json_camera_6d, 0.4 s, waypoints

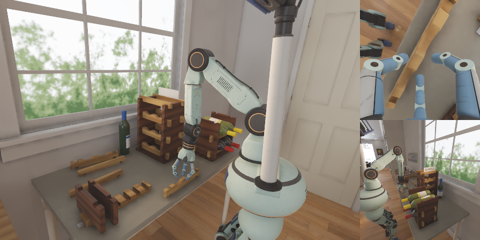R 13 294 1079, -21 97 13, -77 -24 59, 48, tips 0 -32 146, 28 16 146, -27 16 146. Base. Camera 663, 7 -95 -30
{"arm": {"position": [0.013, 0.294, 1.079], "rotation": [-0.601, -0.021, -0.799, -0.773, -0.241, 0.587], "gripper": 0.048, "thumb": [0.000, -0.032, 0.146], "index": [0.028, 0.016, 0.146], "middle": [-0.027, 0.016, 0.146]}, "base": [0.000, 0.000, 0.000]}

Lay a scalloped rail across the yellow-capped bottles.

{"arm": {"position": [0.011, 0.322, 1.088], "rotation": [-0.601, -0.018, -0.799, -0.774, -0.237, 0.588], "gripper": 0.037, "thumb": [0.000, -0.026, 0.147], "index": [0.022, 0.013, 0.147], "middle": [-0.023, 0.013, 0.147]}, "base": [0.000, 0.000, 0.000]}
